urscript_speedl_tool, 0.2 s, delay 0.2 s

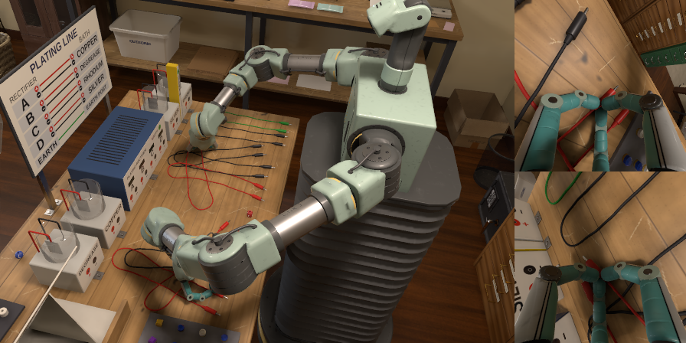R -150 983 1161, -13 81 57, 19 59 -79, 5, tips 0 -11 131, 10 5 132, -10 4 133. L -59 984 568, 53 81 -24, 74 -58 -33, 6, tips 0 11 131, 10 -4 132, -10 -4 132. Base. Camera 1829, 4 69 72, 100 -6 0

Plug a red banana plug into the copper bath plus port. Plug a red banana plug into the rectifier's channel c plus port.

speedl(in_tool([-0.006, -0.025, -0.045, -0.01, -0.11, -0.09]), a=5) # right
rq_move(255) # right
set_thumb([0.000, 0.000, 0.000]) # right
set_index([-0.010, -0.004, -0.005]) # right
set_middle([0.010, -0.005, -0.005]) # right
speedl(in_tool([-0.003, 0.014, -0.088, 0.25, -0.41, 0.63]), a=5) # left
rq_move(255) # left
set_thumb([0.000, 0.000, 0.000]) # left
set_index([-0.006, 0.003, -0.006]) # left
set_middle([0.008, 0.002, -0.005]) # left
set_base([0.000, 0.000, 0.00])
